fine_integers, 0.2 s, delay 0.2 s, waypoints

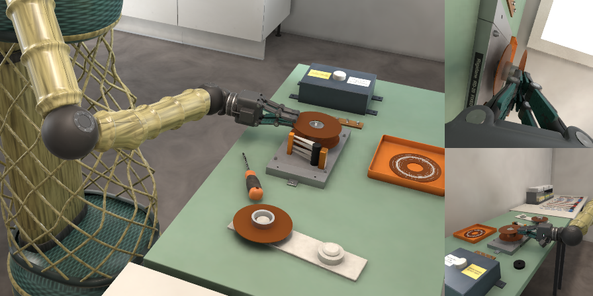R 719 -6 902, 99 10 -5, 5 0 100, 1. Camera 1088 -1362 1701, -32 78 -54, 92 40 3
71888,-613,90160,12008,13227,12561,146

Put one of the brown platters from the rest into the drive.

71754,-644,89394,12039,13104,12577,46
